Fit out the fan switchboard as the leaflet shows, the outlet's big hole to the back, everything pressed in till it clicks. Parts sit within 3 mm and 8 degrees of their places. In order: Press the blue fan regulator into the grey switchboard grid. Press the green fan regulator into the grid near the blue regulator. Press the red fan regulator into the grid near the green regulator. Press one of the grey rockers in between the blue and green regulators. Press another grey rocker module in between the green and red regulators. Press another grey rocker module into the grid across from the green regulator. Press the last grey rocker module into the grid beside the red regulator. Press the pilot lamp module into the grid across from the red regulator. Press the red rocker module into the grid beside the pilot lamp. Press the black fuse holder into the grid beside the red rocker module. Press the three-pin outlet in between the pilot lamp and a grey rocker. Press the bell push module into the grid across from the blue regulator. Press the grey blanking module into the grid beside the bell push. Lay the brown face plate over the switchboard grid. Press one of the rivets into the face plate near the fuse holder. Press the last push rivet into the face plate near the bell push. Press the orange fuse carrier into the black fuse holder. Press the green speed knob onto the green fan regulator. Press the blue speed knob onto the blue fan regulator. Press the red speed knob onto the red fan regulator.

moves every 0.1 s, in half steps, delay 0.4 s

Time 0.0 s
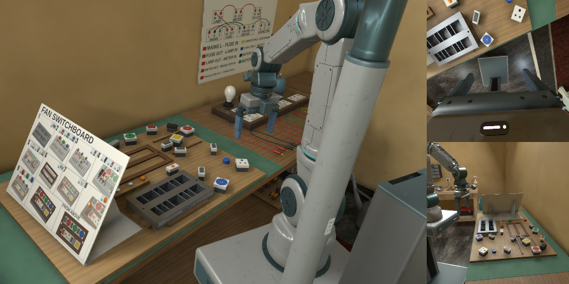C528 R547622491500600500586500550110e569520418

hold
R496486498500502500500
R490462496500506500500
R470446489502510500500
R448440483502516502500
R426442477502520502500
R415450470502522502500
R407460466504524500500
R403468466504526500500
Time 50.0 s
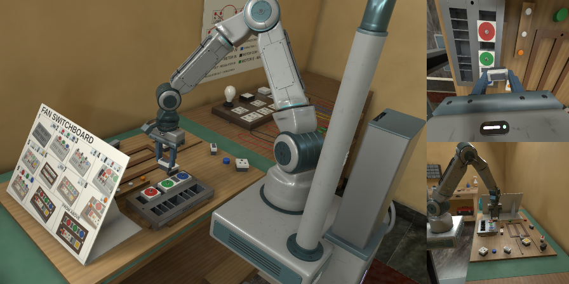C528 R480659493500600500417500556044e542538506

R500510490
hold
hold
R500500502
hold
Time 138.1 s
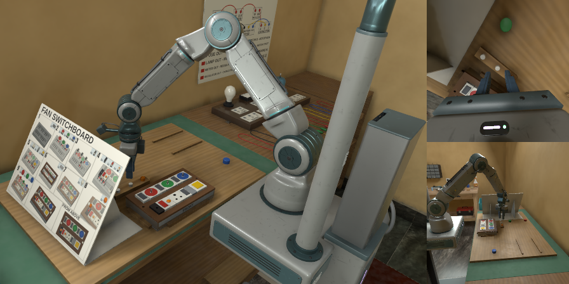C528 R453669490500600499493501600031e517550498

R500542498
R500534500
R502526500502500500500
R502518500
R500512498
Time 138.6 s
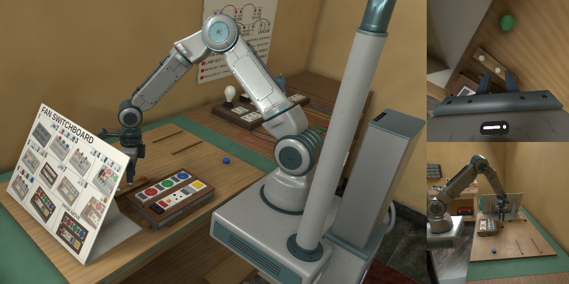C528 R453674489500600499493501600031e515552499

R500506500500500500469
R500502502
hold
hold
R500496500
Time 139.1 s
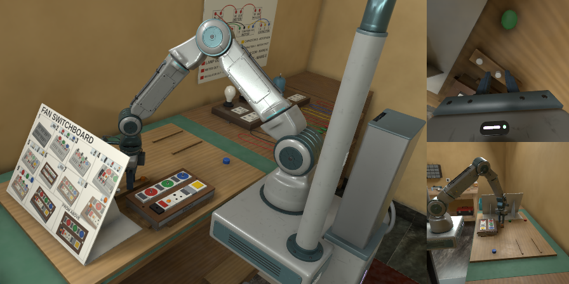C528 R453679489500600500493500600031e512555498

R500474500500498500500e514490508
R502450496500492500500e528476507
R512432478500478500500e536460495
R521428456500464500500e540454485
R531444441500454500500
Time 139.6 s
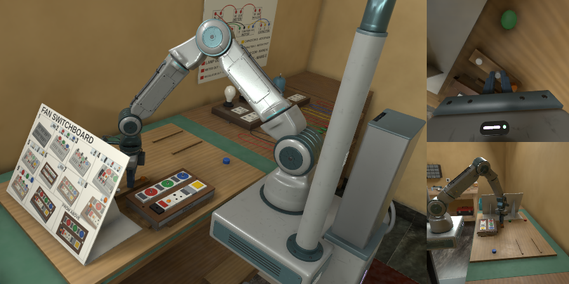C528 R453679489500600500493500600012e512555498

R537464433498448498500
R537480425498446498500
R537492423500448500500
R539506425500454500500
R537518433500460500500
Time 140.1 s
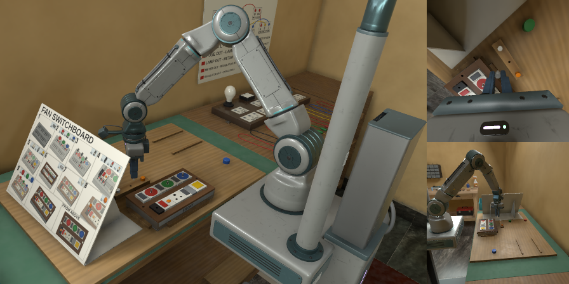C528 R458663481499600501469499595012e521546496

R527528448498470500500
R517532468498482500500
R506522486500492500500
hold
hold
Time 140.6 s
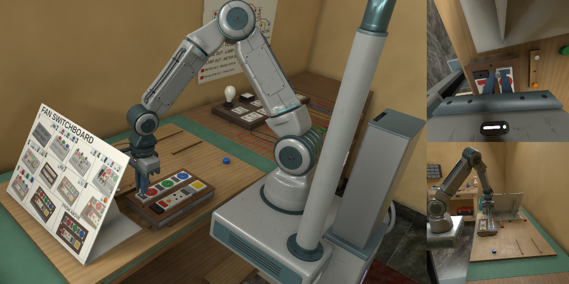C528 R469664460500600500428500569012e523542490

hold
hold
R500504500
R500510498
R500512498
R500512500
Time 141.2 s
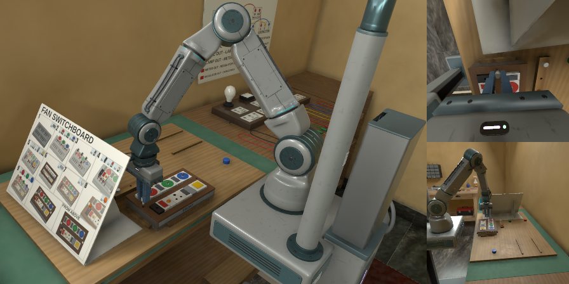C528 R470667457500600500424500565012e520543489

R502510502
R502508502
R500504500
hold
hold
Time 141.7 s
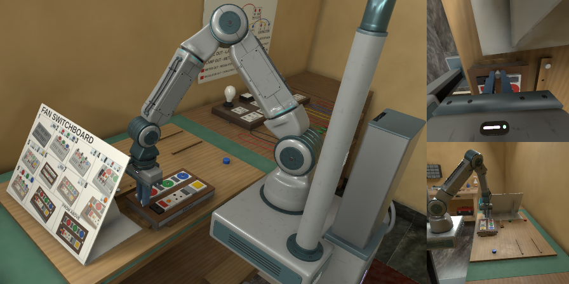C528 R470670457500600500424500565012e518545489

hold
R500508500
R500514500
R500516500
R500514500
R500514500
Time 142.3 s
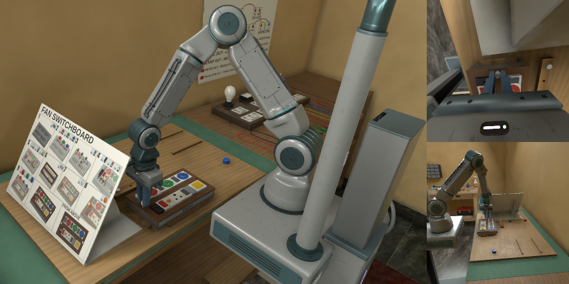C528 R470671457500600500424500565012e517545489

R500518500
R500518500
hold
hold
hold
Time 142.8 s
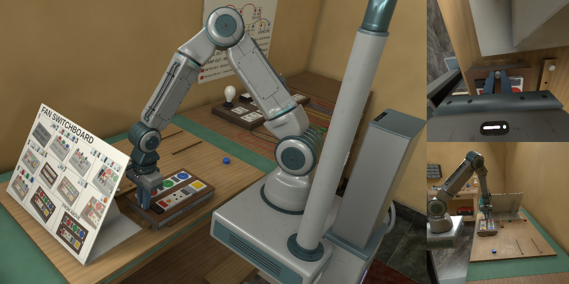C528 R470673457499600500424499565012e516546488

R500506500
R500498500
R500496500
hold
hold
R500496500500500500510
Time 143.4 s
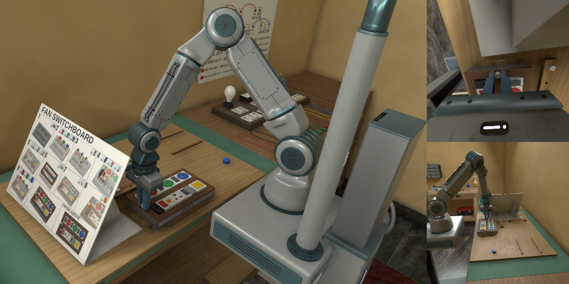C528 R470673457500600500424500565012e516546488

R500496500500500500509
hold
hold
R500488502500502500500
R498466504500504500500
R486452514500516500500
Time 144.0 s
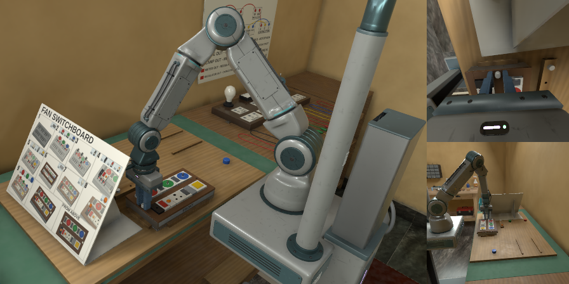C528 R470673457500600500424500565021e516546488

R465454533500532500500
R451466545500542500509
R447480549500548500500e496512518
R449492549500550500500e486518518
R449502551500550500500e480522512
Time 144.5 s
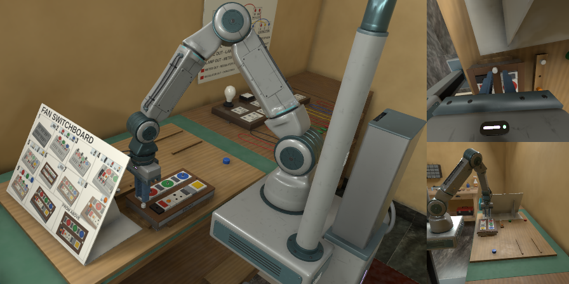C528 R468665459499600500430499572021e520543489

R447510549500546500500e474524508
R449518547500544500500
R457524539500536500500
R471530527500524500500
R486526514500514500500
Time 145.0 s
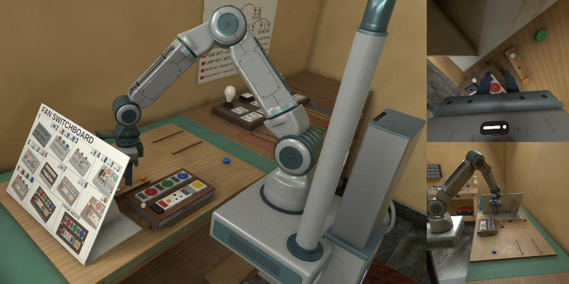C528 R454662472500600500469500595030e518546492

R494514506
hold
hold
hold
R502518498
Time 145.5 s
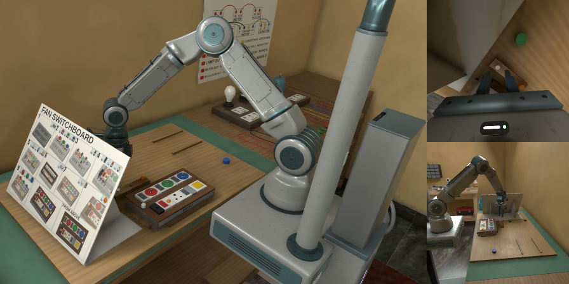C528 R445668480500600500492500600030e511553494

R502536498
R500540498
R500534500
R500526500
R502520500
R500512500
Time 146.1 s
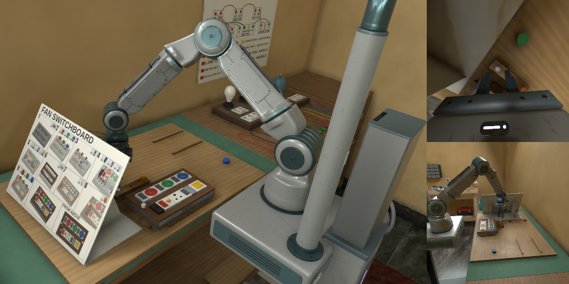C528 R445672480500600500493500600030e509555494

R500506500500500502470
hold
hold
hold
R500496500
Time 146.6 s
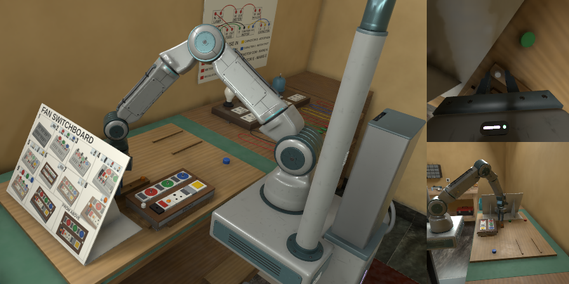C528 R445679480500600500493500600030e506559494

R502476502
R506452502500504500500
R528436509500512500500
R556434519500520498500
R580446527500528498500
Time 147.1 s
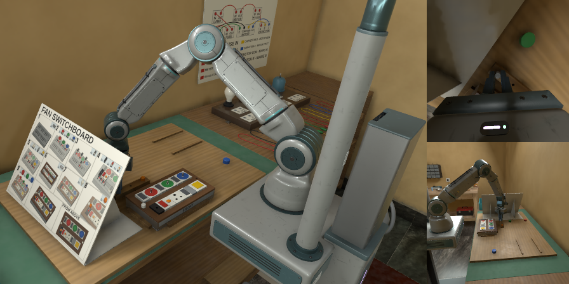C528 R445678480499600500493500600012e506559494

R593462530500534498500
R599474532500538500500
R603482534500540500500
R605490534500542498500
R603496534498542498500e564468493
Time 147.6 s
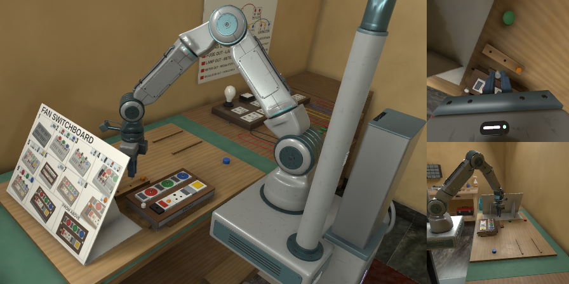C528 R458663484499600500510500599012e519545493

R601502534498540498500e558474497
R599508534500536498500e550478495
R590514528500528500500
R576522523500522500500
R556526517500514498500
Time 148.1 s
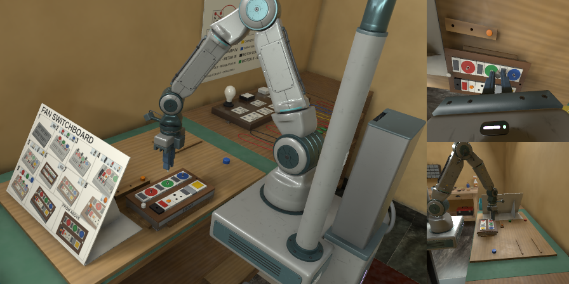C528 R486660494499600500547501589012e538533490

R534528513500508498500
R516520506
hold
hold
hold
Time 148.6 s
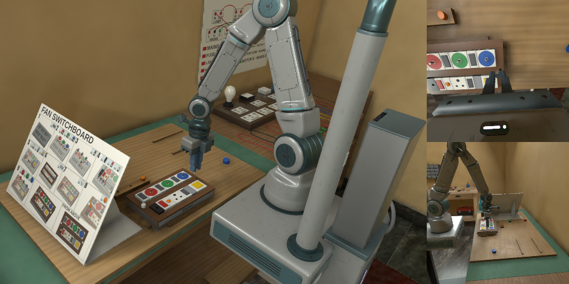C528 R506666500500600500564500577012e547529490

R500506498
R500510498
R500512498
R500512498
R500512500
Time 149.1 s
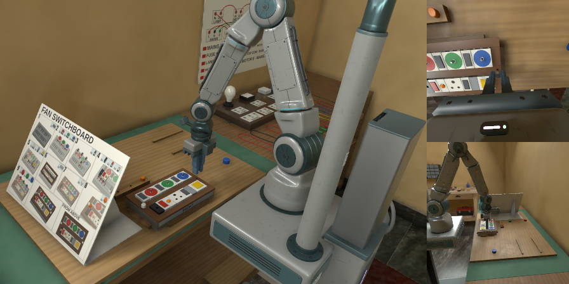C528 R507667501500600500565500576012e545530491

R500508502
R500504500
hold
hold
hold
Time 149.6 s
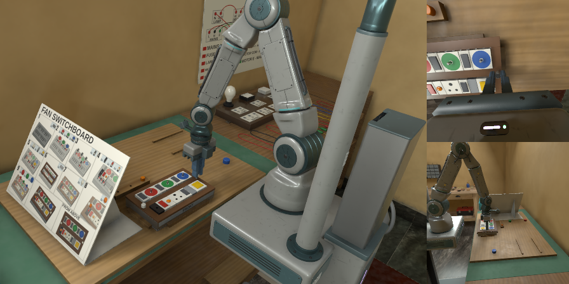C528 R507670500500600500565500576012e542532493

R500506500
R500514500
R500516500
R500514500
R500514500
R500518500
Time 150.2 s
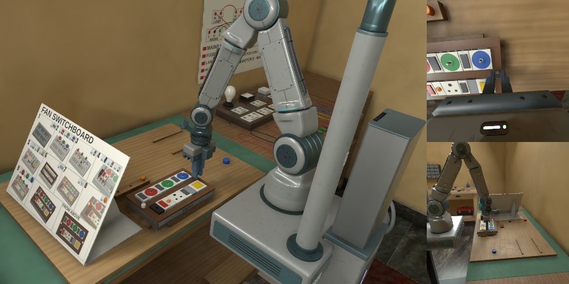C528 R507671500500600500565500576012e541532493

R500518500500502500500
hold
hold
R500506500
R500498500
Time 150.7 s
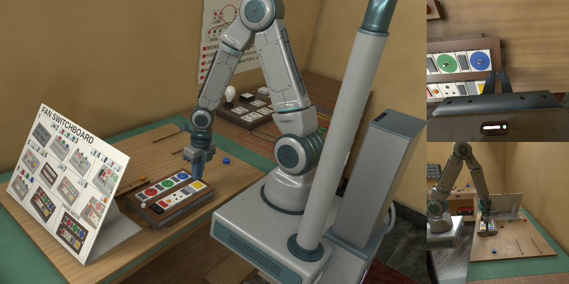C528 R507674500500600500565500576013e539533494

R500496500
hold
hold
R500496500500500500510
R500496500500500500509
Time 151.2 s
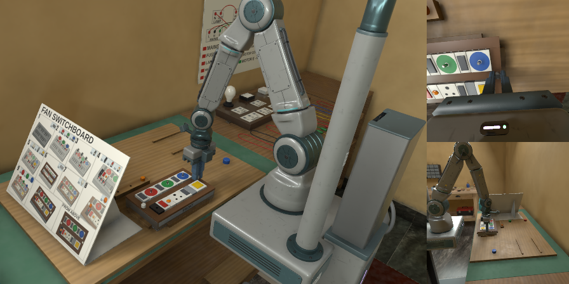C528 R507674500500600500565500576012e539534493

hold
hold
R500488500500498500500
R498468500
R482454500500490500500
R454452499500478500500
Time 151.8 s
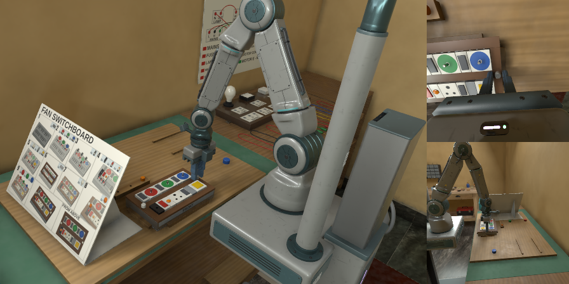C528 R507673500500600500565500576021e539533493

R428462497500466500511
R416476496500458500500
R412488496500456500500
R412494498500454500500
R412502496500454500500
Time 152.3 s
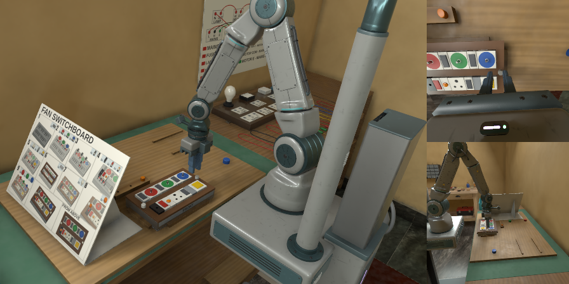C528 R503665500500600500559500581021e545530491

R414508496500456502500
R418514496500460502500
R428520499500468500500
R444528497500476500500e458540525
R464532499500484502500
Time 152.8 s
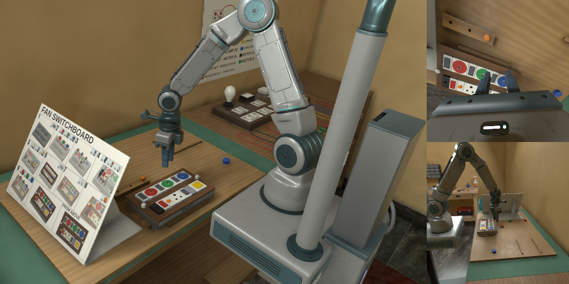C528 R479661499500600500521500598032e536536496

R484524500500492502500
R494512500
hold
hold
hold
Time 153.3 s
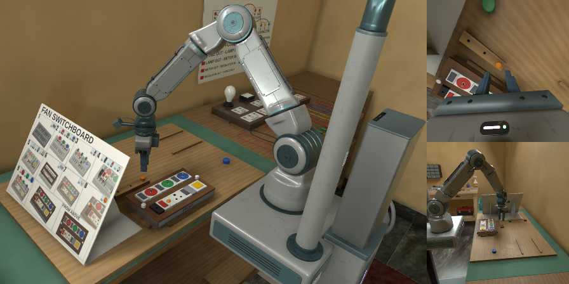C528 R462667498500600500494500600032e524546503

R500518502
R500534504
R500540504
R500534502
R500526498
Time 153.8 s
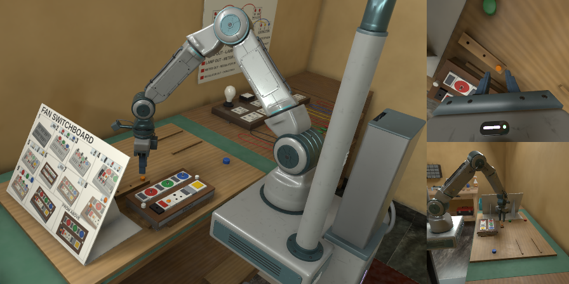C528 R462669498499600500493500600032e523548503

R500518500
R502512500
R502508500500500500468
hold
hold
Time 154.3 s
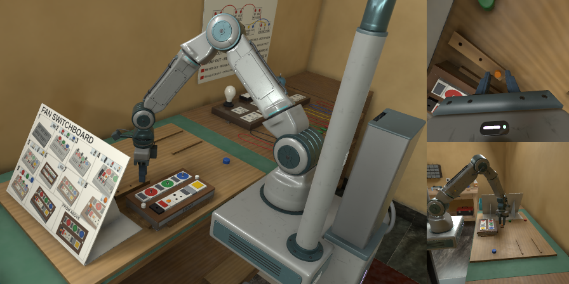C528 R461678499500600500493500600032e519552504

hold
R500496500
R500476500500498500500
R500452496500496500500
R508436480500486500500
R517430462500474500500
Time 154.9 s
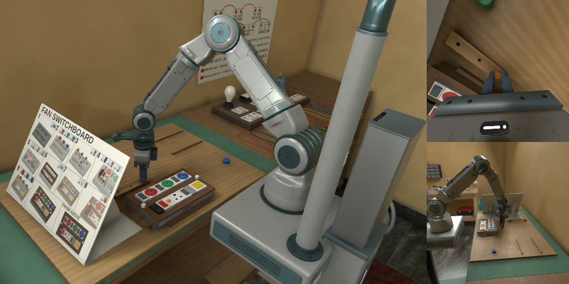C528 R462679499500600500493500600014e518553504

R527438438500464500500
R535454421500458500500
R538470411500452498500
R538482409500452498500
R538496409498452500500e508486478
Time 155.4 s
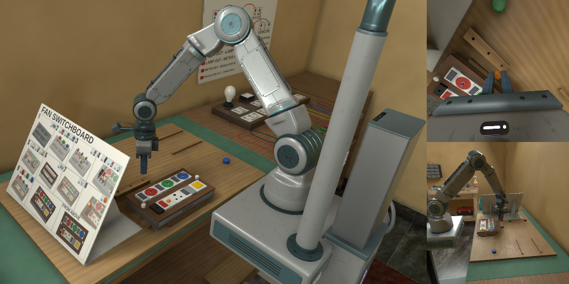C528 R463667495499600500482500598014e525545501

R538504411498454500500e500492480
R535514421498464500500e490498478
R529520433500472500500e482502478
R521528452500480500500
R513530472500488500500
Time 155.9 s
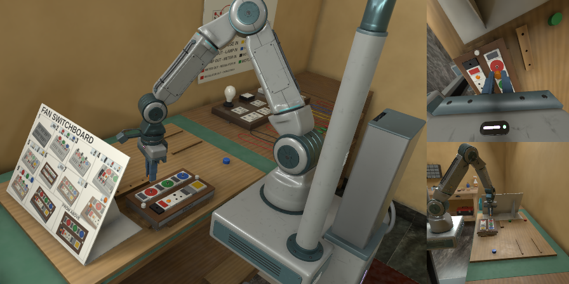C528 R473659471499600500442499582014e531537492

R506520486
R502506496
hold
hold
hold
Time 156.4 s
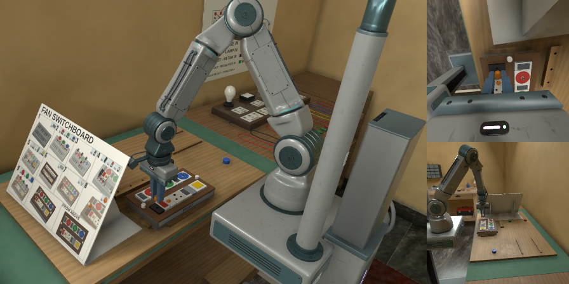C528 R480665456499600500424499565014e526538487

hold
R500506502
R500512504
R500514502
R500512500
R500510500
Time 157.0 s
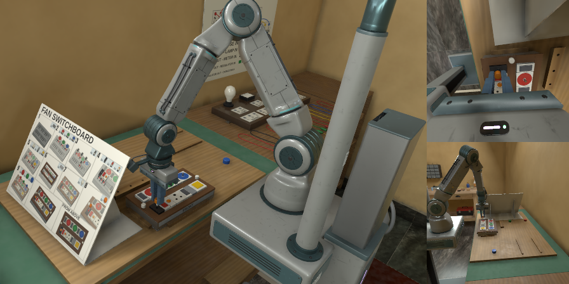C528 R480666455499600500424499565014e525539487

R500508500
hold
hold
hold
R500510500
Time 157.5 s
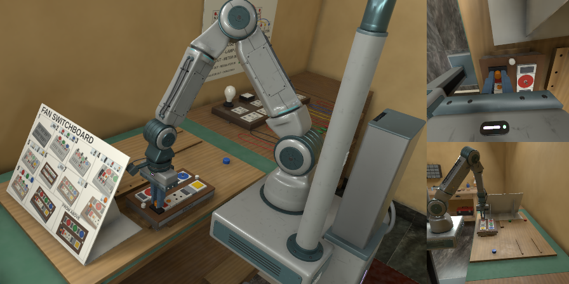C528 R480669456499600500424499565014e523540487

R500516500
R500516500
R500514500
R500516500
R500514500
hold
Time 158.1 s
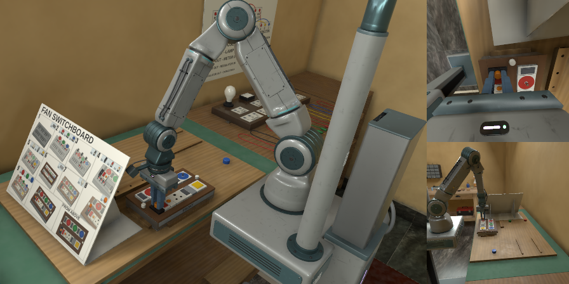C528 R480671456499600500424499565014e522541486

hold
R500504500
R500498500
R500496500
hold
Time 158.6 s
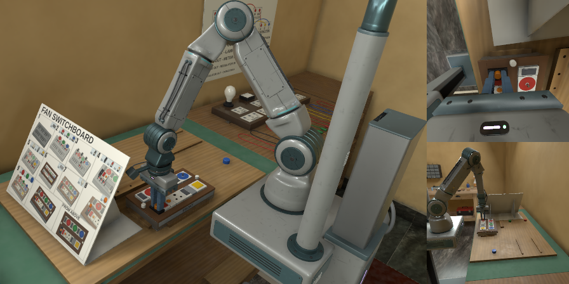C528 R480672456499600500424499565014e521542486

hold
R500496500500500500510
R500496500500500500509
hold
hold
R500488502
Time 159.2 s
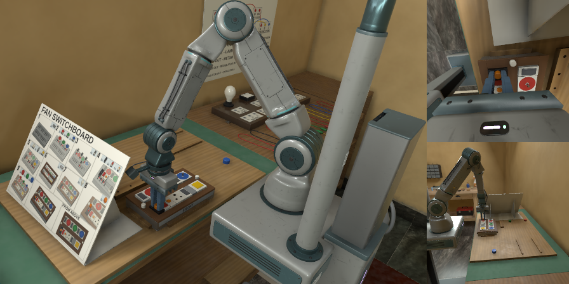C528 R480672456499600500424499565014e521541486

R498466504
R482454516
R453460535
R431472551498500500521
R421482559
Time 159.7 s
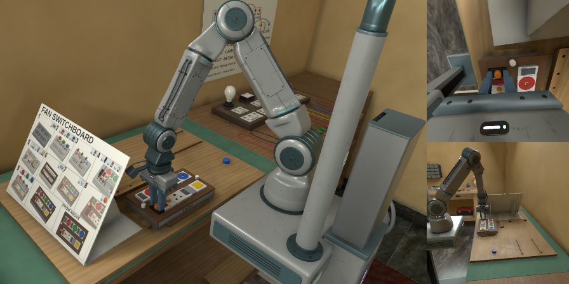C528 R480671456499600500424499565023e522541487

R417488562
R415494562
R415500562502500500500
R417504562e463552533
R417506560
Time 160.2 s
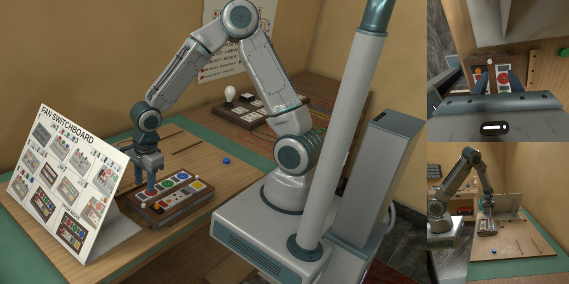C528 R467661466500600499424500565044e525542494

R417512562
R425516557
R435520547
R449524537
R466530525
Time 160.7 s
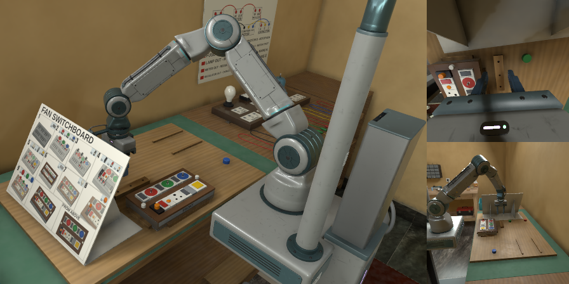C528 R444661483500600500424500565044e515555503

R480526514
hold
hold
hold
hold
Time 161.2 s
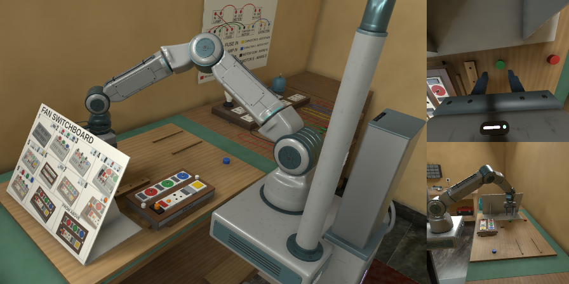C528 R429666494500600500424500565044e506569506

R500516500
R502532500
R502540500
R500540498
R500536498
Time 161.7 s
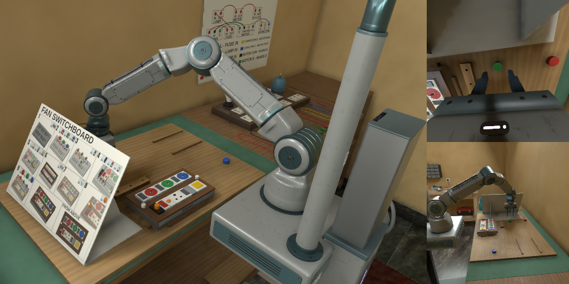C528 R427668495500600500424500565044e505570506

R500530500
R502524502
R502518500
R500512500
R500506500
